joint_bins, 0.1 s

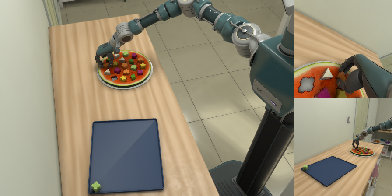R joints 58 88 -85 71 78 -30 31, 451 -667 35, 0 0 -100, 82 -57 0, 20, tips 16 29 124, 24 63 125, 6 64 124, -10 43 56, -22 42 51. Torso joints 742. Base. Camera 803 465 1067, -31 -60 -74, -89 46 0

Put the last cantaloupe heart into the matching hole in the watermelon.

128 129 129 129 128 127 128 13 127 124 129 129 130 128 128 130 129 128 128 128 128 128 128 128 128 128 128
